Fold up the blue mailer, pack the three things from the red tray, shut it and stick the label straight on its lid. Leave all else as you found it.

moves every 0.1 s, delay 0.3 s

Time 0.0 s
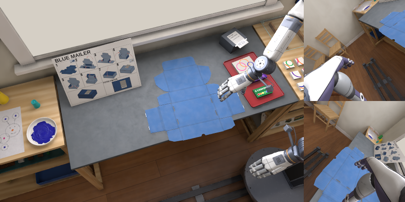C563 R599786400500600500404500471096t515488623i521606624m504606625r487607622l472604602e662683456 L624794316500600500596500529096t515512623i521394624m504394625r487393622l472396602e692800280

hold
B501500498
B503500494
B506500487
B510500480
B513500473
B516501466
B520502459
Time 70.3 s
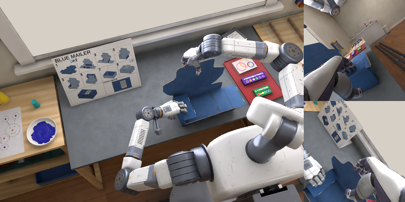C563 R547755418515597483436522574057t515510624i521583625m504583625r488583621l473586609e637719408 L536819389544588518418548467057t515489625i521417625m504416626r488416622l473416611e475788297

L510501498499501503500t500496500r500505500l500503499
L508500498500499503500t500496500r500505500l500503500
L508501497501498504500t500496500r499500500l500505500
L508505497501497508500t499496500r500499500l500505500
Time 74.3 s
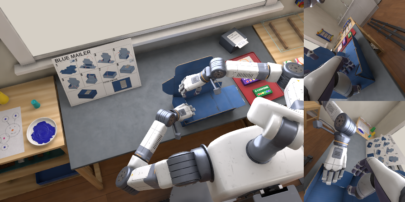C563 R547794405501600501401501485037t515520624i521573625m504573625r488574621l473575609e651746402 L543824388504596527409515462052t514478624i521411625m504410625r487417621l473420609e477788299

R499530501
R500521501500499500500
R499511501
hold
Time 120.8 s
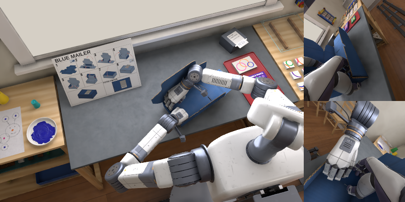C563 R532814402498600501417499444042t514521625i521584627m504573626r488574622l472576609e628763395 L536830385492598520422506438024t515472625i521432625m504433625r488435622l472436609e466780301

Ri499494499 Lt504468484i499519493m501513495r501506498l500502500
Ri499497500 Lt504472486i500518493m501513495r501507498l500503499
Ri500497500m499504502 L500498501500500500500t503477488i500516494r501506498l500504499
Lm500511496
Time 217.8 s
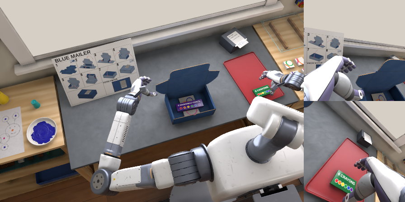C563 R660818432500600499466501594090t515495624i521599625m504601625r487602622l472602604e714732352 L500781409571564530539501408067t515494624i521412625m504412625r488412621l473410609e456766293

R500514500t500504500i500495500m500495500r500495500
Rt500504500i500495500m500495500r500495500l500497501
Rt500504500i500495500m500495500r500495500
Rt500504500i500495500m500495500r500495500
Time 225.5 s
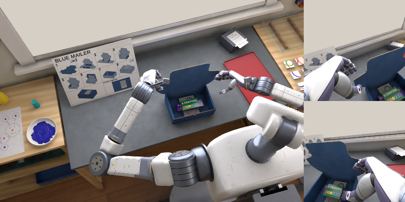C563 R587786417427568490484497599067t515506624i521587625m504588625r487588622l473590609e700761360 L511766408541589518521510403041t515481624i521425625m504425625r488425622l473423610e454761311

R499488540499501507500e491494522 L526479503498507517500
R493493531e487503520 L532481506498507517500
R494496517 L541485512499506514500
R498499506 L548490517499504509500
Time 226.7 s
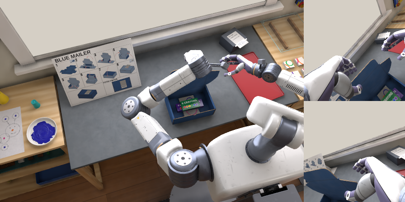C563 R592778436412547490488498599067t515506624i521587625m504588625r487588622l473590609e702752365 L553752420500599510498510401041t515481624i521425625m504425625r488425622l473423610e486749364

hold
hold
hold
R493504499t500506500i500495500m500495500r500495500l500495500
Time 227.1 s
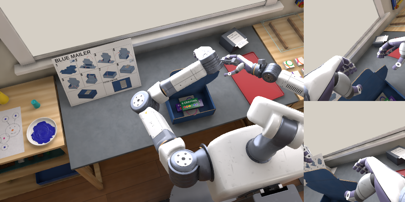C563 R592778436412547490488498599067t515506624i521587625m504588625r487588622l473590609e702752365 L561752424500599511498511401041t515481624i521425625m504425625r488425622l473423610e493748369

R485508499
R480511498i500495500m500495500r500495500l500495500 L500500500
R480511498t500505500i500495500m500495500r500495500l500495500
R481511498t500504500i500495500m500495500r500495500l500494500
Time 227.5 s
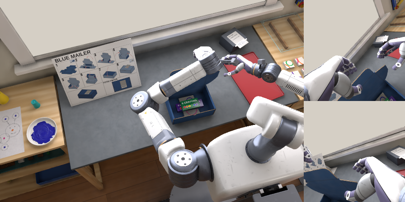C563 R591778436412547490488498599065t515506624i521586625m504587625r487587622l473589609e701753365 L561752424500599511498511401041t515481624i521425625m504425625r488425622l473423610e493748369

R481510498499500500500t500504500i500495500m500495500r500495500l500495500
R481510498t500504500i500495500m500495500r500495500l500495500
R482509498t500504500i500495500m500495500r500495500l500494500
R488506499t500504500i500495500m500495500r500495500
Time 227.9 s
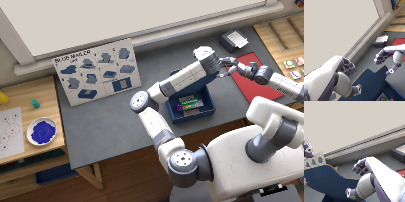C563 R583782435412547490488498599051t515513624i521579625m504580625r487580622l473581609e695761367 L561752424500599511498511401041t515481624i521425625m504425625r488425622l473423610e493748369

Rt500504500i500495500m500495500r500495500l500495500
Rt500504500i500495500m500495500r500495500l500495500
Rt500504500i500495500m500495500r500494500l500495500
Rt500504500i500495500m500495500r500494500l500495500
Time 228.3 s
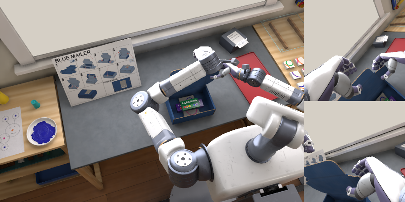C563 R576786435412547490488499599041t515518624i521573625m504574625r488574622l473574609e690767368 L561752424500599511498511401041t515481624i521425625m504425625r488425622l473423610e493748369

Rt500504500i500495500m500495500r500494500l500495500 L501502503
Rt500504500i500495500m500495500r500494500l500495500 L506511515e503498502
Rt500505500i500495500m500495500r500494500l500495500 L511522526e502492504
R500501500t500505500i500495500m500495500r500494500l500495500 L510532519e499499500
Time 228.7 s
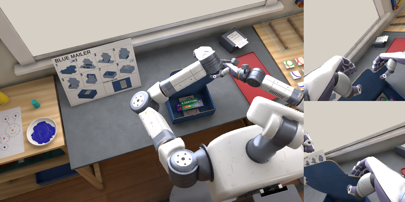C563 R577786435412547490488499599030t515522624i521567625m504568625r488567622l473569609e690767368 L561752424500599511498511401041t515481624i521425625m504425625r488425622l473423610e493748369

Rt500505500i500495500m500495500r500494500l500495500 L506535503
Rt500505500i500495500m500495500r500494500l500495500 L503525489
Rt500505500i500494500m500495500r500494500l500495500 L503509484502500500500
Rt500505500i500494500m500495500r500499499l500495500 L504501483504500500500
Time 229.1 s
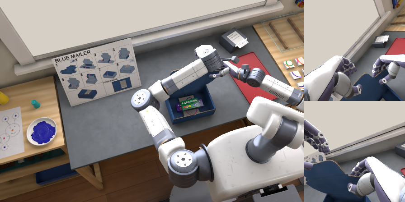C563 R577786435412547490488499599019t515527624i521561626m504562625r487560622l473563609e690767368 L564759431500599511498511401041t515481624i521425625m504425625r488425622l473423610e494747370

R501500500t499505500i500494500m500495500l500495500 L505501483506500500500
Rt499505500m500495500 L505504481507499500500
Rt500507498i500496498m500499499r500499500l500495500 L506507480507498500500
Rt502522491i499489495m500496497r500498499 L507511479508495500500
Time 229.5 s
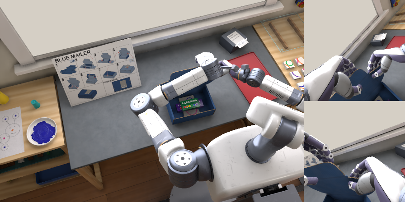C563 R576786434412547490488499599007t516533624i521555626m504556625r487554622l472556609e689767368 L566766426500599513498513401041t515481624i521425625m504425625r488425622l473423610e492752367

Rt505536482i498483491m500493495r501496499l501498499 L508516480508491500500
Rt506540478i498484491r501496498l501497499 L509521481509489501500i500505500
Rt506539479i498483491m501493497 L509525484509488501500i500507500e515515498
Rl501497499 L508528488509488502500i500507500m500503500e516516497
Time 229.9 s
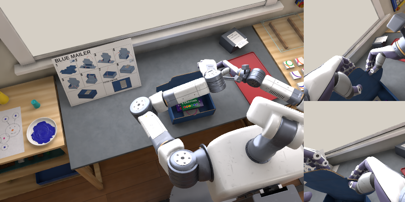C563 R577786434412547490488499599001t515533625i521548624m504552624r487555621l472552610e690767368 L568768419500597524501524403043t515481624i521421625m504424626r488425622l473423610e492756365

Rt505537480r500499500l502497499 L507531491509488502500i500507500e519523493
Ri498482490l502497499 L505532496510488503500m500503499
L504532500510488503500
L502530504509490504500i500503499m500504499
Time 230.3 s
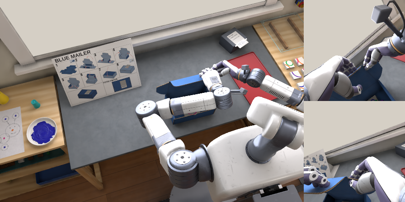C563 R576786434412547490488499599000t515536624i521548624m505550623r488552620l471552610e690767368 L571775413494593537516538409043t515481624i521424626m504423626r488425622l473423610e498762364

L500528507508494504500i500503499
L498525510507497504500m500499500
L497521511507499503500m500498501
L497516511505499502500i500501500
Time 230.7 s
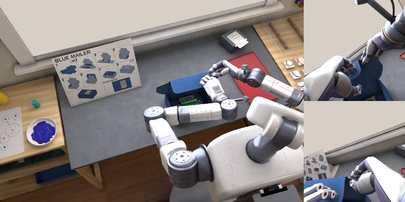C563 R576786434412547490488499599000t515536624i521548624m506550623r488552620l472551609e690767368 L572786413484586549528552419041t515481624i521425626m504426625r488425622l473423610e505770361

L497511508i500499500
L499500500498500500500e500497503
L501488493494501499500i501498501e499494504
L502476489490503497500i501497501e496492505
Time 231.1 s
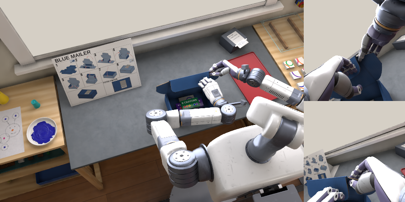C563 R576786435412547490488499599000t515537624i521548624m506550623r488552620l472551609e689767368 L571794416479579557528561426040t515481624i521428625m504425625r488425622l473423610e506772359

Rt505536481i498480489m499492496r500498499 L501470489488505496500i501496501e493490505
L499472494489507496500i500496500e490489505
L498477499491508498500i500496500
L497482501492508498500i499499500
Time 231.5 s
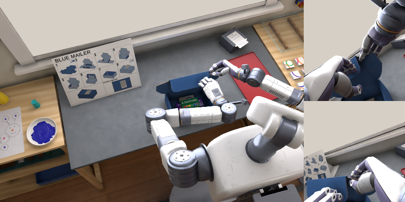C563 R577786435412547490488499599000t515537624i521548624m506550623r488552620l472551609e690767368 L572790414482583552528555421040t515481624i521428625m504425626r488425622l473423610e505771360

L497483501493507498500e488485506
L498489501e491487506
L499495501499502500500i500501500
hold
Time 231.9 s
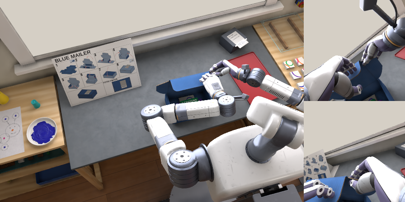C563 R577786435412547490488499599000t515537624i520548624m503549623r488551620l472551609e690767368 L572780412490590541521543412042t515481624i522424625m504425626r488425622l473423610e501767362

L500500500500500500500
Rr500499500l500498499
Rt502520493i499489495m501496498l500499500 L500493499
Rt500501500i500499500m500499500r500500499l501500500 L501479498
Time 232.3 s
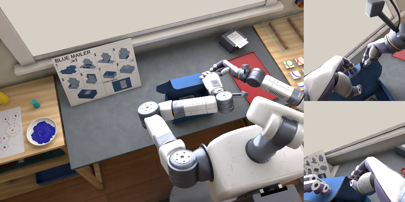C563 R577786435412547490488499599000t515537624i520548624m503549623r488551620l472551609e690767368 L571778412492592539518539410042t515481624i521425625m504425626r488425622l473423610e498763363

Rt500498500i500502500m500502500r500502500l501502500 L496467497500500498500
Rt500497499i501505500m499504500r500505500l500506501 L486462496499500494500
Rt500491499i501514500m499512500r500510501l500513500 L472471497499500489500e471495490
Rt500483499i501520500m500518500r500515501l501527499 L460487498499500485500e454504474
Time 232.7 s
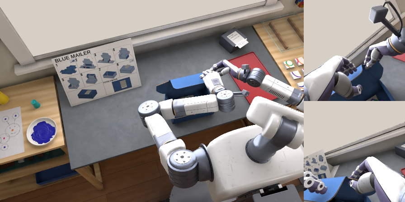C563 R577786435412547490488499599000t514535624i519549625m503550624r488551620l472551609e690767368 L571772412493592539518539410042t515481624i521425625m504425626r488425622l473423610e499762364

Rt500488501i501518501m500513501l501518499 L452500498499500482500e444511458
Rt500495501m501511502r500511501 L450504498498500480500e442511448
Rr500507501 L450504499499501480500
Rm501504501 L451505499499501480500
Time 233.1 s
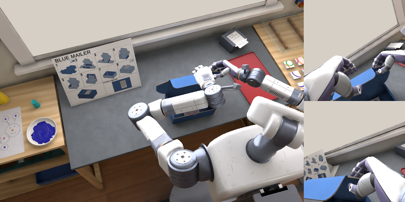C563 R577786435412547490488499599026t515523624i521564624m503564624r488564621l472570610e690767368 L560763411508592537524534409042t515481624i521425625m504425626r488425622l473423610e489760361

R503502500501500498500 L451505499499500481500
R507506501502500495500 L450505499498500480500
R510509502502500492500 L451505499498500480500e463480437
R512510502502500491500 L451506499499500481500
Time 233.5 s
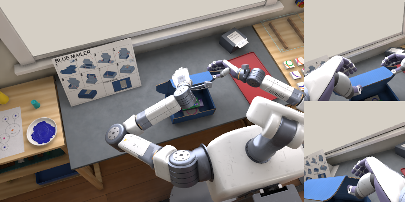C563 R577786435412547490488499599035t515521625i521571625m504571626r488572622l473575609e690767368 L541765410534587535531525408042t515481624i521425625m504425626r488425622l473423610e467764338

R512509502503500490500 L451508499499500481500
R512509501503500490500 L452513500499501481500
R509507501502500492500 L457522504499500484500
R505504501 L467536509500500490500
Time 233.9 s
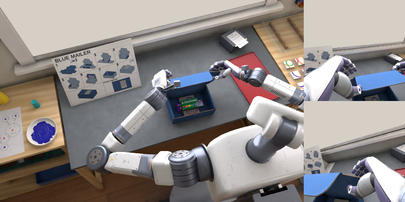C563 R581790435418557491488497599035t515521625i521571625m504572626r488572622l473575609e691765367 L522767409556576533537513408042t515481624i521425625m504425626r488425622l473423610e452757312

L479543511500500495500
L488539510
L494526506
R500500500 L498512502
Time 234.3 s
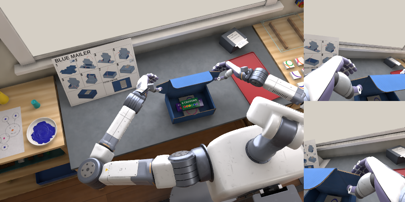C563 R584793435424564493488496599035t515521625i521571625m504572626r488572622l473575609e692764367 L506777411569565532538505407042t515481624i521425625m504425626r488425622l473423610e447749298

L500503500
hold
hold
R500500499500502500500t500506500i500496500m500494500r500495500l500495500 L507506504t500496501i500505500m500506500r500505500l500503500
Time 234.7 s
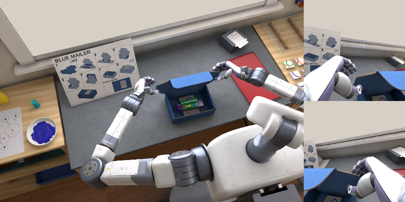C563 R584793436423564493488496599035t515521625i521571625m504572626r488572622l473575609e692764367 L504786413570564532538505408042t515481624i521425625m504425626r488425622l473423610e448753299

R500500498500504500500 L514512507
Rt500506500i500496500m500494500r500495500l500495500 L518517509t500496500i500505500m500506500r500505500
R500500499500502500500t500505500i500496500m500494500r500495500l500495500 L517515508500499499500t500494500i500505500m500506500r500505500l500503500
Rt500505500i500496500m500494500r500495500l500495500 L511510505i500505500m500506500r500505500l499503500
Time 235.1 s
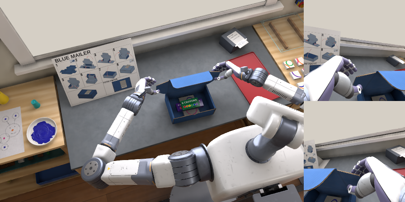C563 R584793435423564494489496599030t515524625i521570625m504569626r488570622l473572609e692764367 L506788414570564532538505408037t515480624i521427626m504427626r488427622l473424610e449754299

Rt500505500i500496500m500494500r500495500l500495500 L504504502t500495500i500505500m500506500r500505500l499503500
Rt500505500i500495500m500494500r500495500l500495500 Lt500495500i500506500m500506500r500505500l500504500
Rt500505500i500495500m500494500r500495500l500495500 Lt500495500i500506500m500506500r500505500l500505500
Rt500505500i500495500m500494500r500495500l500495500 Lt500495500i500506500m500506500r500505500l500506500
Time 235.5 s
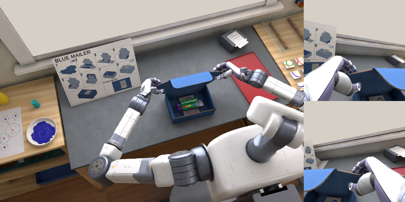C563 R584793435423564496492496600017t515530625i521565625m504561626r488564622l473566609e692766366 L511793417570563532539504408024t515474625i521433626m504435626r488433622l473428610e453762303

Rt500505500i500495500m500499499r500495500l500495500 Lt500495500i500506500m500506500r500505500l500506500
Rt500505500i500495500r500495500l500495500 Lt499495500i500506500m500506500r500505500l500506499
Rt500505500i500495500r500495500l500495500 Lt499495500i500506500m500506500r500505500l500506499
Rt500501500i500495500r500500499l500495500 Lt500495500i500506500r500505500l500506500
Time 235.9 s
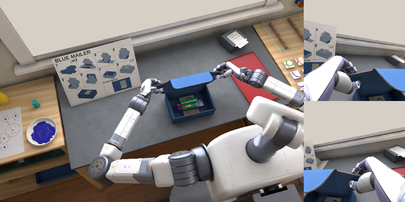C563 R584793435423564496492496600006t515536625i521559625m504555626r488558622l473560609e692766366 L511793417570563532539504408012t516468625i521440626m504442626r488439622l472434610e453762303

R500501499500501500500t500504499i500498500r500498499 L500500499500499500500t500494500i500505500m500502499r500505500
R499501496500507500500t501514495i499495498m501497499r500497499 L503501496499493500500t501494498i500504498m500503498r500509500l500509500e505510494
R499501492499514501500t503524490i499490495m501494498r500497499 L505501493499486500500t502484494i499508496m500506497r500503499l500510500
R499501489499518501500t504529486i499486493m501493497r501495498 L506501491500482499500t503474488i499512494m501509496r501505498
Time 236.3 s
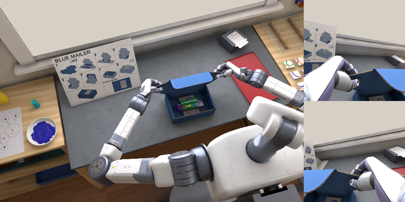C563 R584793435423564496492496600002t515538625i521554626m504557625r488556622l472554609e692766366 L511793417570563532539504408001t515463625i521447626m504447627r488445622l472441609e453762303

R499501489500518501500m500493497r501493497e483530478 L506501491501481499500t504470486i499512494m501508496r501505497
R498500490500519501500t504527487r501493497l500499500e479530479 L507501491501481499500t504469486i499513494m501509496r501505498
R497500490500520501500t504526488 L509501491500480499500
R496500488500520501500 L510501491500479499500t504470486i499513494
